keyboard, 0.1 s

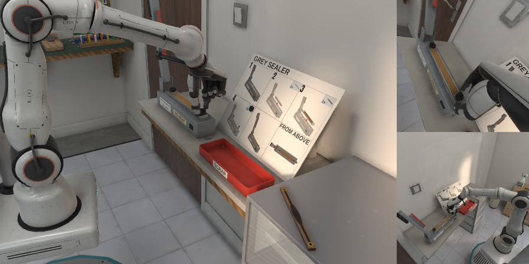R 12 484 1106, 0 100 1, 46 -1 89, 25, tips 21 33 176, 21 98 178, 9 61 105, -14 57 94, -30 55 85. Base. Camera 592, 0 47 88, 100 0 0

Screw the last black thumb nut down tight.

> x2 thumb 0 2 0 index 0 -5 0
